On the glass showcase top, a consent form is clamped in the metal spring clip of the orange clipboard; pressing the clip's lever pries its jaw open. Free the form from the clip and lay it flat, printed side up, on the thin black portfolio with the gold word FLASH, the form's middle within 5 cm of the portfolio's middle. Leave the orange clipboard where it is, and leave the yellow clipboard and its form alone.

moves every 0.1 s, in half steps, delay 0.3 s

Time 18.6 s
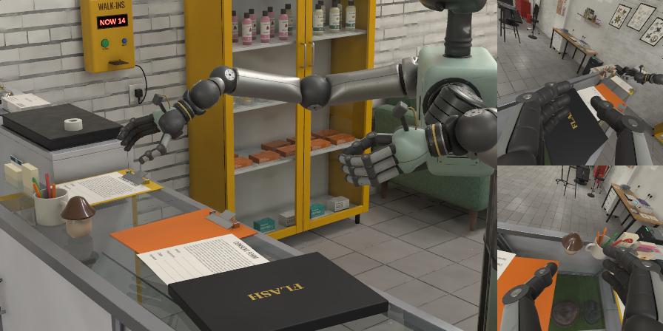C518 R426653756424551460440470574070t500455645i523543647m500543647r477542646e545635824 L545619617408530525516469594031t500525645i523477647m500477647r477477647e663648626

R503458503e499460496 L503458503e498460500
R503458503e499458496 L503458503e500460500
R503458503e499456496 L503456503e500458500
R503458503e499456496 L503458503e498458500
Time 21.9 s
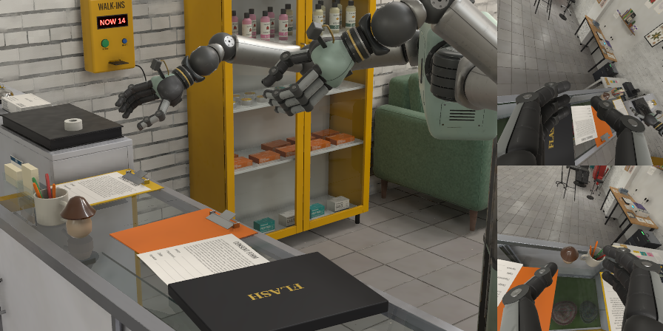C518 R426632756424551460440470574070t500455645i523543647m500543647r477542646e545613824 L507586610414551509477447582031t500525645i523477647m500477647r477477647e633592606

L405548542530478487500e394504503
L408562547532478487500
L413578553534476486500
L418594556537474482500e396542522
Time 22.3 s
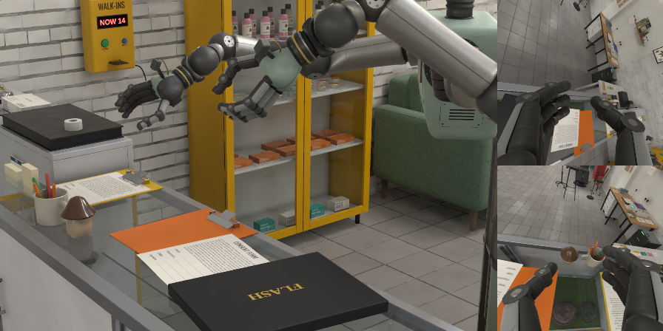C518 R426632756424551460440470574070t500455645i523543647m500543647r477542646e545612824 L486592617418557508460435565031t500525645i523477647m500477647r477477647e611587604

Re498500491 L425602560539472483500e400556529
L430594565541468485500e409566535
L432570568543464492500e416568541
L429526571547462503500e420568548
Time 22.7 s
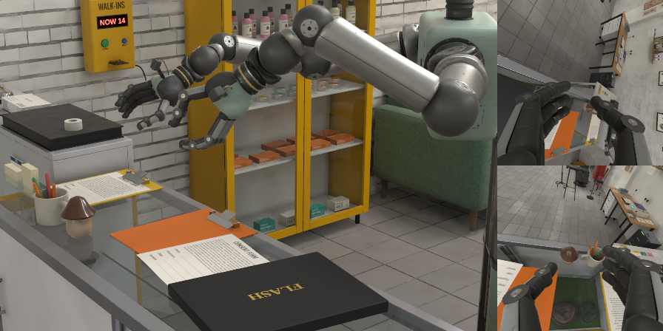C518 R426633756424551460440469574070t500455645i523543647m500543647r477542646e545613824 L466612628425565510442427536031t500525645i523477647m500477647r477477647e589593607

L429490571551458511500e424570556
L435476564554456513500e434570560
L440476559559454512500e439568565
L449486549562454507500e443564570
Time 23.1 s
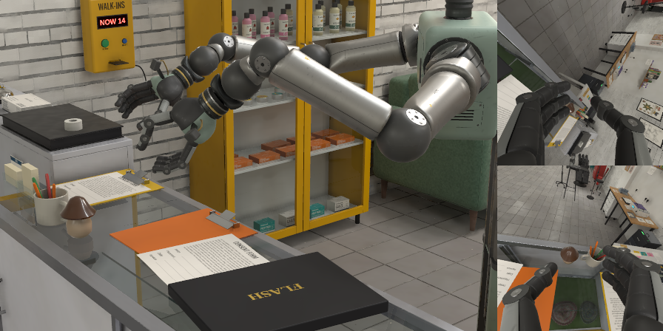C518 R425632756424551460440470574070t500455645i523543647m500543647r477542646e545613824 L449624643424564512435424492031t500525645i523477647m500477647r477477647e570608616

L459500541564454501500e451562572
L466514537566452498500e456564578
L473528533567452494500e464562580
L482542531566454490500e472556580
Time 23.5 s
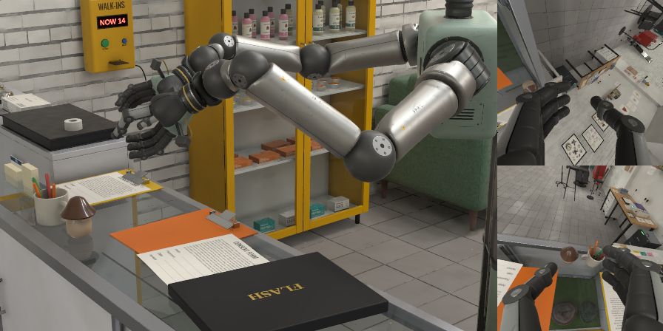C518 R426632756424551460440470574070t500455645i523543647m500543647r477542646e545613824 L436620655416553511452437439031t500525645i523477647m500477647r477477647e557622629

L490556531567452486500e479556583
L499566531566450481500e484552583
L503572528567448478500e487542579
L509568523570446476500e488532573
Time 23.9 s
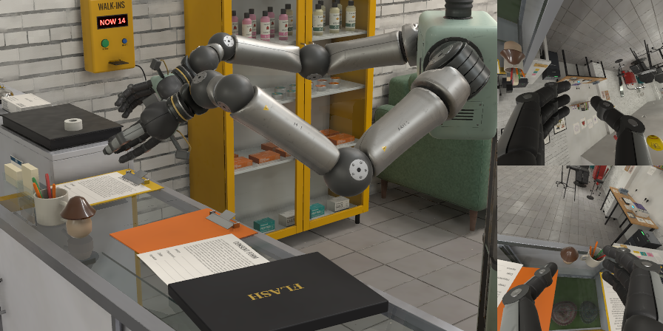C518 R426632756424551460440470574070t500455645i523543647m500543647r477542646e545613824 L430628661417555508479482404031t500525645i523477647m500477647r477477647e549635646

L512556517567446478500e491522562
L514542512559450479500e492510548
L514532512552452480500e492504539
L512526511547454483500e492502531
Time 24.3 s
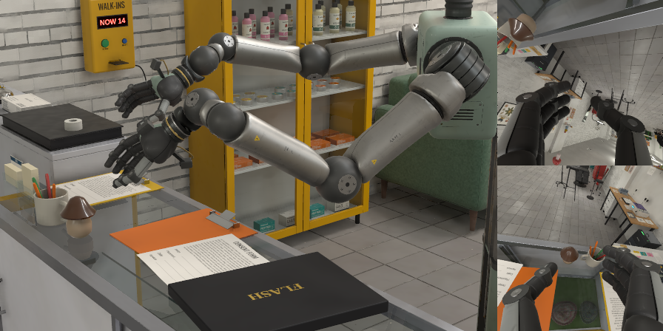C518 R426632756424551460440470574070t500455645i523543647m500543647r477542646e545613824 L430644666424565507520533408031t500525645i523477647m500477647r477477647e546645664

L514524512546456482500e491500527
L513522514543460484500e492498525
L513522515537464484500e495498521
L515522516535466484500e495498519
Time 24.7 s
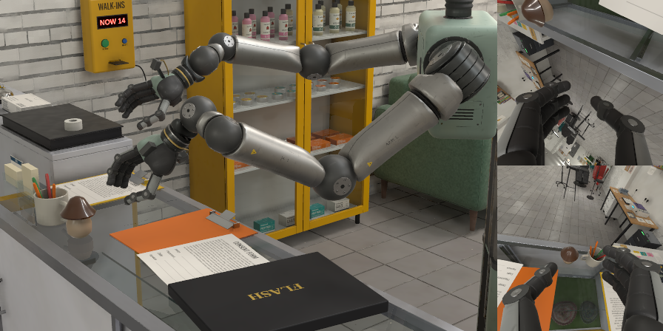C518 R426632756424551460440470574070t500455645i523543647m500543647r477542646e545613824 L432652668431572509555559441031t500525645i523477647m500477647r477477647e545648674

L515518516531468485500e496498517
L515518516526472486500e497498514
L513518515524476487500e497498512
L513516515521478489500e498496510
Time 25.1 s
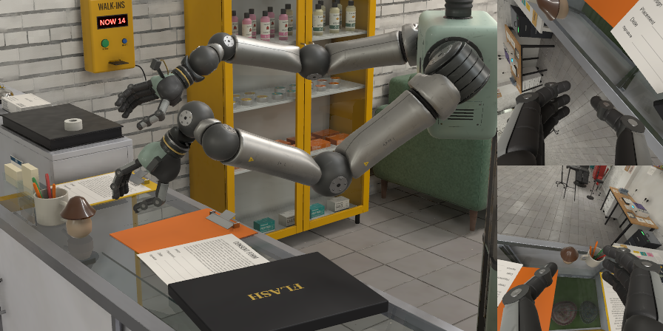C518 R426632756424551460440470574070t500455645i523543647m500543647r477542646e545613824 L435657671438577512574563477031t500525645i523477647m500477647r477477647e544648681

L511512513517480490500e497496505
L511508513515484491500e497496505
L510506511512488493500
L508502508508492494500
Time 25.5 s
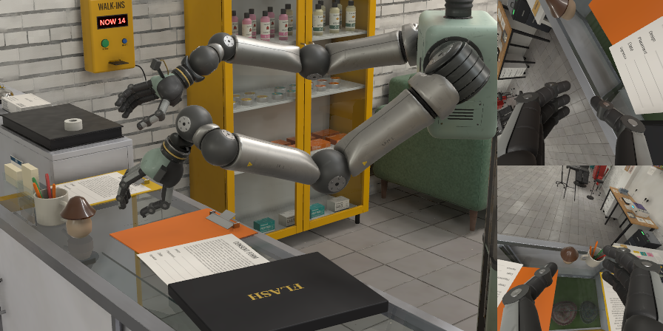C518 R426632756424551460440470574070t500455645i523543647m500543647r477542646e545613824 L437662674443581515582557502031t500525645i523477647m500477647r477477647e543648685

L507500506505494497500
L505498505
L503498503500500500500
hold
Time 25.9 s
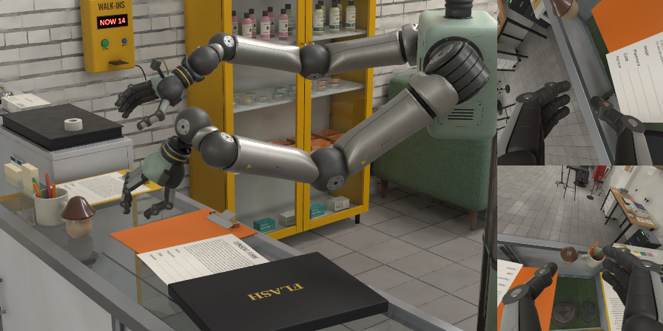C518 R426632756424551460440470574070t500455645i523543647m500543647r477542646e545613824 L438664676446583517584552514031t500525645i523477647m500477647r477477647e543648688

L504496501
hold
hold
hold
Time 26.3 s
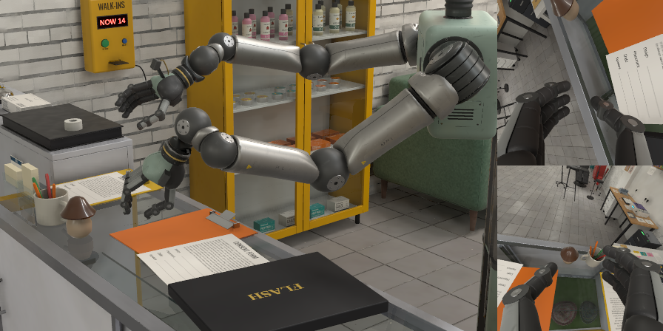C518 R426632756424551460440470574070t500455645i523543647m500543647r477542646e545613824 L438664676446583517584552514031t500525645i523477647m500477647r477477647e543648688

L505494503
hold
hold
hold
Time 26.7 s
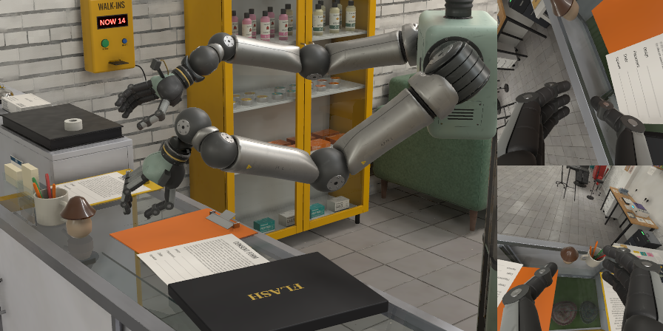C518 R426632756424551460440470574070t500455645i523543647m500543647r477542646e545613824 L438664676446583517584552514031t500525645i523477647m500477647r477477647e543648688

L508504502504492501500
L512512503508482502500
L515518506511476505500
L515520506515470506500
L517522508515468506500
